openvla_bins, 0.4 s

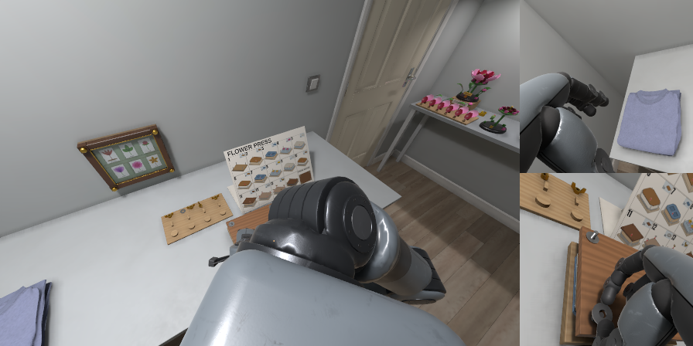R -55 276 709, 1 71 71, -1 -71 71, 7, tips 17 29 108, 25 61 109, 6 44 65, -13 42 58. L -475 193 80, 0 71 70, 94 24 -25, 96, tips 17 13 122, 29 -106 123, 6 -107 125, -18 -107 121. Base. Head -70 45. Camera 772, 0 -71 -70

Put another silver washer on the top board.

129 131 132 128 128 128 0 128 128 128 128 128 128 128 128 128 128 128 128 128 128 128 128 128 128 255 128 128 128 128 128 128 128 128 128 128 128 128 128 128 128 128 128
